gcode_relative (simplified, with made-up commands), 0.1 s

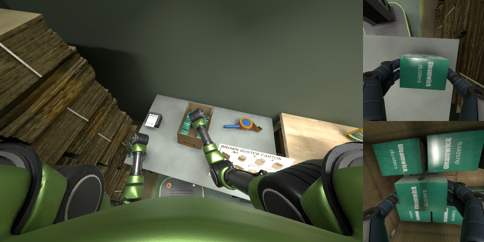R 593 -124 115, 12 -4 -99, -94 31 -13, 77, tips 0 -48 146, 12 46 147, -12 46 147. L 333 319 87, -20 6 -98, 30 95 0, 79, tips 0 49 145, 12 -47 147, -12 -47 147. Base. Head 0 60. Camera 100 0 963, 50 0 -87, 0 -100 0

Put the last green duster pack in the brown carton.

T1 G91 G1 X-0.1 Y-0.4 Z-4.1 A0.0 B0.0 C0.0 S61.9
T1 M100 (thumb) 0.0 -3.5 0.0
T1 M100 (index) 0.0 3.9 0.2
T1 M100 (middle) 0.0 3.9 0.1
T2 G91 G1 X0.1 Y0.1 Z10.1 A0.0 B0.0 C0.0 S63.3
T2 M100 (thumb) 0.0 -4.2 0.0
T2 M100 (index) 0.0 2.1 -0.1
T2 M100 (middle) 0.0 2.0 0.0
